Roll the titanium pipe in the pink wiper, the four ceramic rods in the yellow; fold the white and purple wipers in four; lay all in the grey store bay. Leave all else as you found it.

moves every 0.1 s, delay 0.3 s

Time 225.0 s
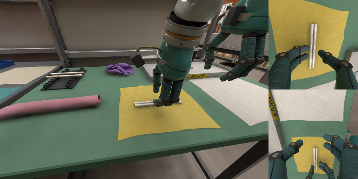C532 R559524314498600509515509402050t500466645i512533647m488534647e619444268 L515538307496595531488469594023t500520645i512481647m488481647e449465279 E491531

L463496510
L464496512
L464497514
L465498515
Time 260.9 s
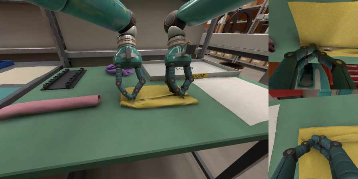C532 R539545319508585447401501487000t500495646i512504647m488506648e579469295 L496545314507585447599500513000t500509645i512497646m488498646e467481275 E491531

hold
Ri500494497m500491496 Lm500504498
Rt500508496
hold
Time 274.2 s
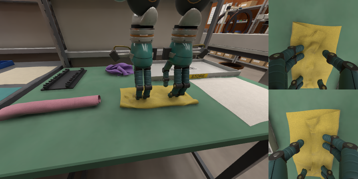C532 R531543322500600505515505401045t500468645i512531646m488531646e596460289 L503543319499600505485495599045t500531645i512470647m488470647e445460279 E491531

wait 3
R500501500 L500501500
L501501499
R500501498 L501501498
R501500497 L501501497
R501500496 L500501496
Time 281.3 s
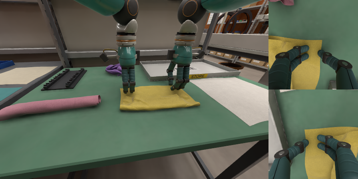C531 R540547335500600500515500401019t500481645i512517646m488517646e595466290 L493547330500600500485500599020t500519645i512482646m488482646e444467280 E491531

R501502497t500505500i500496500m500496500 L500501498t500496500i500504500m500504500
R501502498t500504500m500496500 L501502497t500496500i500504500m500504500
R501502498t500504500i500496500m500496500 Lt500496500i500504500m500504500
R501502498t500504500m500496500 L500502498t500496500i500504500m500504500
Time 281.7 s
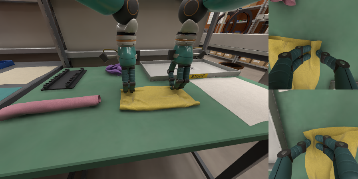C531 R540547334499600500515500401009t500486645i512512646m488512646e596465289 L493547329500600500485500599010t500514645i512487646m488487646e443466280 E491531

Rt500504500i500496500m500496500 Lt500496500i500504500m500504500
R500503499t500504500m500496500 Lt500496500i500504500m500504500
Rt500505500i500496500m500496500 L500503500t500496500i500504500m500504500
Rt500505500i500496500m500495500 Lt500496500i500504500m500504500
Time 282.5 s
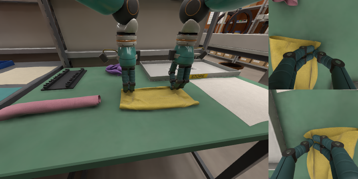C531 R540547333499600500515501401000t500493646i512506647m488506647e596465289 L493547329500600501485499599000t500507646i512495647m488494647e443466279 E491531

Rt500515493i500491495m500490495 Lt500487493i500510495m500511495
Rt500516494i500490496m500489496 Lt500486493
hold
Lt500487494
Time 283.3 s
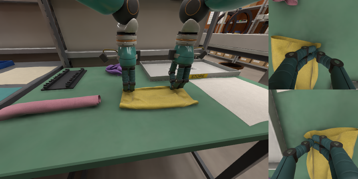C531 R540547333499600500515501401000t500494647i512505647m488505648e596465289 L493547329500600501485499599000t500505646i512499646m488496647e443466280 E491531

R501492499502501499500 L499492499501500501500
R501489498503501500500 L499489498503500501500
R501490497504500501500 L500489496504500501500
R501492496 L500492496503500501500
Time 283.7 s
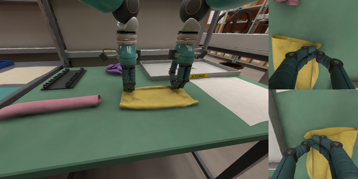C532 R540545333500600501515501401000t500494647i512505647m488505648e597464289 L493546328500600501485499599000t500504646i512499646m488497647e442464279 E491531

R501494497502500500500 L499495496502500500500
R501497498 L499498498501500500500
R501500499 L499500499
hold
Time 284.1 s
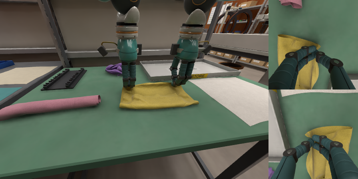C532 R540541332499600505515506401000t500494647i512505647m488505648e599462287 L493542327499600506486494599000t500504646i512499646m488497647e440460279 E491531

hold
hold
R501499497501500500500 L500499497501500501500
R501497494503500500500 L500497494502500501500
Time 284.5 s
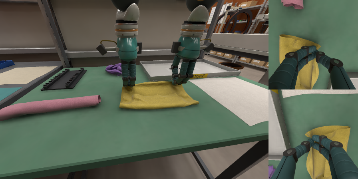C532 R540540331499600507515507401000t500494647i512505647m488505648e600461287 L493541326499600507486493599000t500504646i512499646m488497647e439459279 E491531

R501494491505500501500 L501495490504499501500
R502494489505500501500 L501494488505499501500
R502494487505500501500 L502494487505500501500
R502496486506500501500 L502496486505500501500
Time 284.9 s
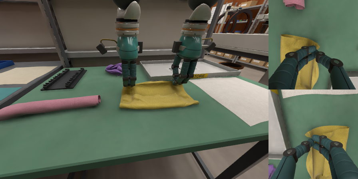C532 R540540330499600509515509401000t500494647i512505647m488505648e601460286 L494540325499600508486491599000t500504646i512499646m488497647e439458279 E491531

R502497486506500501500 L502497485505500501500
R502498485505500500500 L501497485505500501500
R502498485505500500500 L501497486506500501500
R503499486505500501500 L502499485506500501500
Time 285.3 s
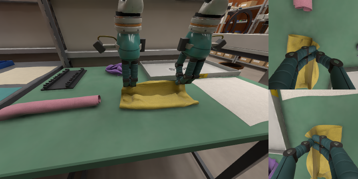C532 R541537325497598518514518403000t500494647i512505647m488505648e607458283 L495537320497599516485483598000t500504646i512499646m488498647e436452278 E491531

R503500485505500501500 L502500485506500501500
R503502485506500501500e508497493 L502501485506500501500
R502503486506500501500 L501502485506500501500
R502504486506500501500 L501504485506500501500
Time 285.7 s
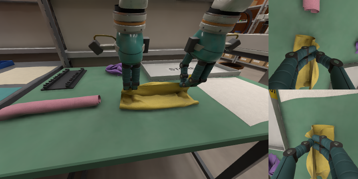C532 R542536319496597526514526404000t500494647i512505647m488505648e611457279 L496536313496597525486475596000t500504646i512499646m488498647e436447276 E491531

R503505486506500501500 L502506486506500501500
R503506486506500501500 L502506486506500501500
R502506487506500501500 L501506486506500502500
R502507487505500500500 L501507486506500502500
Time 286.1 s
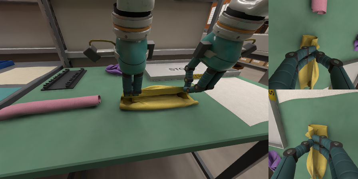C532 R542537312495594534514535407000t500494647i512505647m488505648e614457277 L496537307495594534486466593000t500504646i512499646m488498647e437444276 E491531

R503508487505500500500 L502508486505500501500
R502509487505500501500 L501509487505500501500
R502508488504500501500 L501509487504500501500
R500507488503500501500e499504502 L501508488503500501500
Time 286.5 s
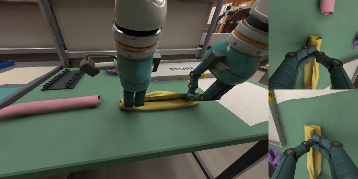C532 R543539307494590543514543411000t500494647i512505647m488505648e616460275 L497539301494590543487457589000t500504646i512499646m488498646e441445276 E491531

R493507489502499502500e485486512 L501505491502500500500
R491506492e471464519 L500503495
R499501497e464448516 L500501497501500500500
R509499500500501498500e470452509 L501502497
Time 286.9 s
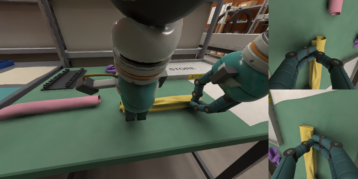C532 R544543301492587548513549414000t500494647i512505647m488505648e617463275 L498543295493587548488451586000t500504646i512499646m488498646e445447277 E491531

R510500500e484475503
Lt500503501i500496501m500497501
hold
hold
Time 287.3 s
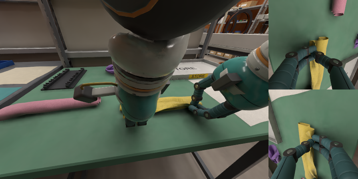C532 R544544300492586550513550415000t500494646i512505647m488505648e605445281 L498544293493587549487450586000t500502645i512500646m488499646e446448277 E491531

hold
hold
Lt500503500m500498500
Li500497501
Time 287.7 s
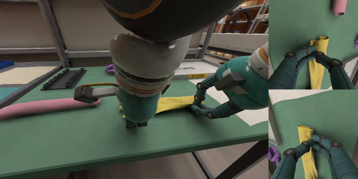C532 R545544300493587550513550414000t500494646i512505647m488505648e603443281 L498544294493587549487450586000t500503645i512498646m488498646e446448277 E491531

Li500498501
Lt500501500
Li500499500m500499500
hold
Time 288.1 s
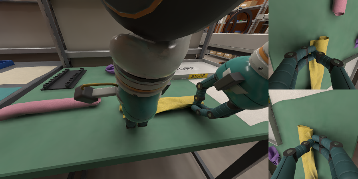C532 R545544300493587549513550414000t500494646i512505647m488505648e603443281 L498544294493587549488450586000t500504645i512498646m488498646e446448277 E491531

Lt500501500
Li500498501m500498501
hold
Lt500501500
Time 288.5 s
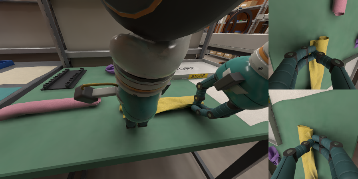C532 R545544300493587549513550414000t500494646i512505647m488505648e604443281 L498544294493587549488450586000t500504644i512498645m488498645e446448277 E491531

hold
Li500498501
Lt500501500i500497501
Lm500498501
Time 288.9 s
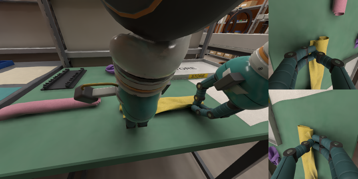C532 R545544300493587549513550414000t500494646i512505647m488505648e604443281 L498544294493587549488450586000t500504644i512498645m488498646e446448277 E491531

Lt500502500m500497501
hold
Lt500502500i500497501
hold
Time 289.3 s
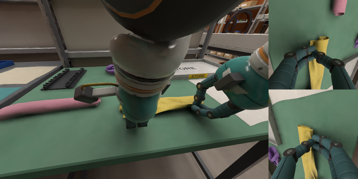C532 R545544300493587549513550414000t500494646i512505647m488505648e604443281 L498544294493587549488450586000t500504644i512498645m488498645e446448277 E491531

hold
R500500499499500500500 L500500498499500500500
L500500496498500500500
R500501499498500499500 L500501495496500499500
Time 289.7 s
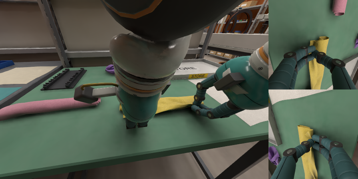C532 R545544300493587549513550414000t500494646i512505647m488505648e604443281 L498544294493587549488450586000t500505643i512497645m488497646e446448277 E491531

R501502498497500499500 L501502494495500499500
R501502497497500500500 L501501494496500499500t500498499i500501499m500501499e500498499
R501501498497500500500 L501501493496500500500t500494497i500504498m500505498
R500501498497500500500 L500501495496500500500t500492496i500506497m500506497
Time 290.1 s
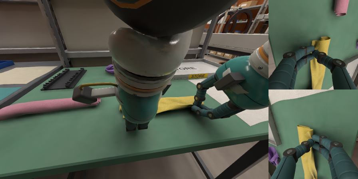C532 R545544299493588548513548413000t500494646i512505647m488505648e603443281 L499544292493588547487453587000t500506644i512495646m488495646e445448277 E491531

L500501496t500499500i500501500m500501500
Lt500501501i500499501m500499501
hold
hold
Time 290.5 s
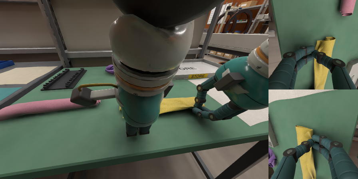C532 R545545298493590544513544411000t500494646i512505647m488505648e603442281 L499545289494591541487459590000t500504643i512496645m488496646e444448277 E491531

Li500501500m500501499
hold
hold
hold
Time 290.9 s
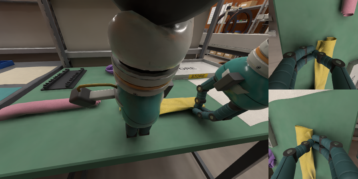C532 R545545298493590543513544411000t500494646i512505647m488505648e603442281 L499545289494591541487459590000t500505644i512495646m488495647e444448277 E491531

Rt500506496i500497497m500497497 Lt500505501i500495500m500495501
Rt500491499i500510499m500510499 Lt500516502i500485501m500485501
Rt500481499i500519499m500519499 Lt500522502i500479501m500480501
Rt500478500i500521500m500521500 Li500482500m500482500
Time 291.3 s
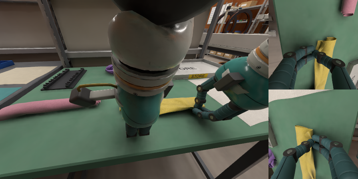C532 R545545298493590543513544411000t500494646i512505647m488505648e603442281 L499545289494591541487459590000t500505644i512495647m488495646e444448277 E491531

Rt500486500i500514500m500514500 Lt500510500m500489500
Ri500506500 Lm500495500
Li500499500
L500500500499500500500t500500499
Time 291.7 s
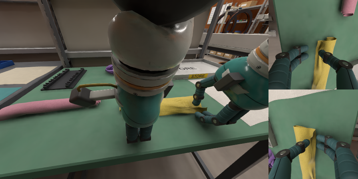C532 R545545298493590543513544411023t500479646i512520646m488519646e603442281 L499545289494591541487459590029t500524646i512478647m488478647e444448277 E491531

R501499500499500499500 Lt500499500
R501499499498500499500e503501498 L500499499498500499500i500501500m500501500
R500499499498500500500e507504497 L500499499497500499500
R500499499497500500500e507503497 L500499499
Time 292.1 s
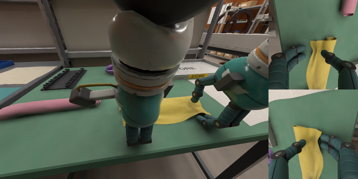C532 R545545298493590543513544411035t500473645i512525646m488526646e603442281 L499545289494591540487459591037t500528646i512474647m488474647e444448277 E491531

R500499499496500499500 L501499499497500500500
R500498500495500499500 L501497499495500499500
R500496501493500499500 L500495501492500499500
R500493502490500498500e499489496 L499494502490499499500
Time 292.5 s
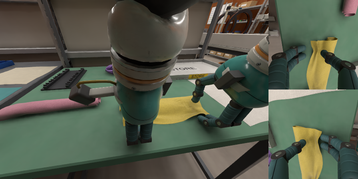C532 R545544298494591540514541410035t500473645i512525646m488526646e605442280 L499544288495593537487462592035t500527646i512474647m488475647e443448277 E491531

R500492504488500498500e500492496 L499492504488500498500
R500493507487500498500e497492498 L499492507487500498500
R499493509487500498500 L499493508486500498500
R498494509486500498500 L499494509486500498500
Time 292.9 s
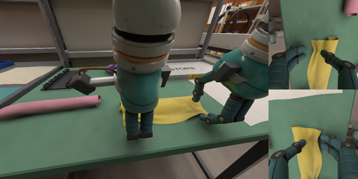C532 R545542298496595530514530406035t500473645i512525646m488526646e604438278 L499542288496596527486473595035t500527646i512474647m488475647e440447277 E491531

R498496507487500498500 L499496508489500498500
R499498506489500498500 L500498506492500498500
R500499504493500499500 L500499503
R500500501
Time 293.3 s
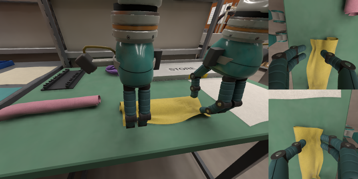C532 R545540301499600508515508401035t500473645i512525646m488526646e601435279 L498539292499600505485495599035t500527646i512474647m488475647e433450277 E491531

hold
hold
hold
R498500501t500495500i500505500m500504500 L502500503t500504500i500496500m500496500
